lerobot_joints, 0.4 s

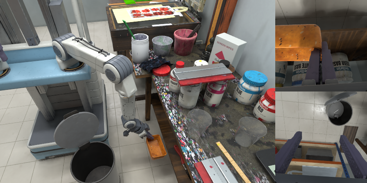R joints -36 0 90 0 89 36, 545 10 1008, 0 0 -100, 0 100 0, 80. L joints 42 83 98 54 -32 -1, 531 552 397, -7 52 -85, -100 -8 3, 2. Torso joints 491. Camera 1087 389 1285, -73 12 -67, 18 98 -2
{"right_j1.pos": -36.4, "right_j2.pos": 0.3, "right_j3.pos": 90.3, "right_j4.pos": 0.0, "right_j5.pos": 89.4, "right_j6.pos": 36.4, "right_grip.pos": 100, "left_j1.pos": 42.1, "left_j2.pos": 82.7, "left_j3.pos": 98.3, "left_j4.pos": 53.9, "left_j5.pos": -31.9, "left_j6.pos": -1.4, "left_grip.pos": 3, "t1.pos": 490.5}

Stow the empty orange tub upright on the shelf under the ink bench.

{"right_j1.pos": -36.4, "right_j2.pos": 0.3, "right_j3.pos": 90.3, "right_j4.pos": 0.0, "right_j5.pos": 89.4, "right_j6.pos": 36.4, "right_grip.pos": 100, "left_j1.pos": 41.4, "left_j2.pos": 86.8, "left_j3.pos": 93.4, "left_j4.pos": 58.2, "left_j5.pos": -41.5, "left_j6.pos": -3.7, "left_grip.pos": 0, "t1.pos": 490.6}
